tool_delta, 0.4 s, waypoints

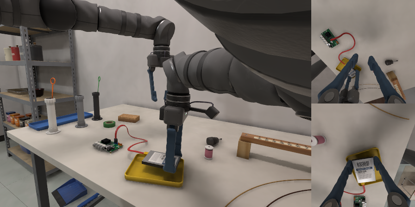R 57 254 440, -3 100 1, -34 0 -94, 68. L 22 111 654, 1 100 -1, 95 0 32, 34. Camera 300, 0 20 98, 100 -2 0

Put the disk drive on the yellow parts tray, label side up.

R502501520500500500490 L500500500
